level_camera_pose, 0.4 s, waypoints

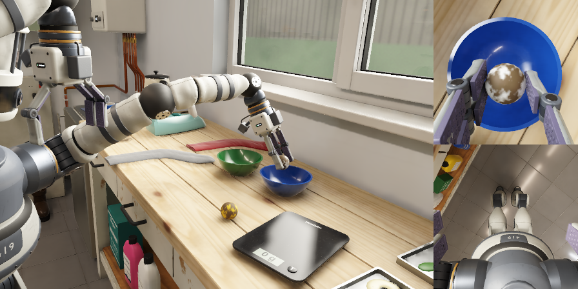R -250 178 588, 0 100 0, -41 0 -91, 120. L 194 343 940, 43 88 -20, -49 5 -87, 40. Camera 439, 1 31 95, 100 -3 0
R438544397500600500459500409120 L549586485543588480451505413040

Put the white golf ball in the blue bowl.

R437544397 L549587485543588480451505413031
